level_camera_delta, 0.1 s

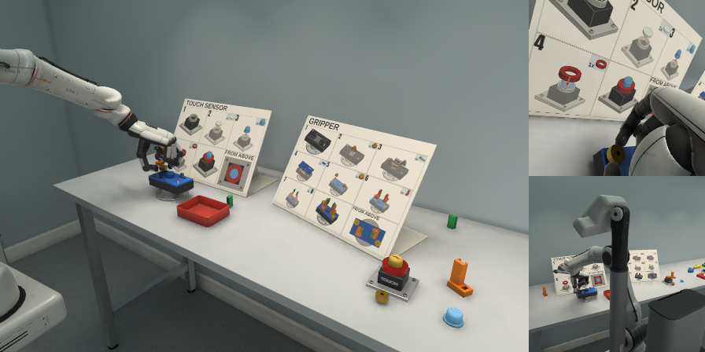R -348 453 1186, 6 100 0, 95 -6 31, 16, tips 25 39 155, 25 90 156, 9 64 89, -15 61 79, -31 59 72. Base. Camera 521, 0 37 93, 100 1 0

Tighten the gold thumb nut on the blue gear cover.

R500500500500500500502t499500500i499503500m500499508r501496507l500497506 B500500500
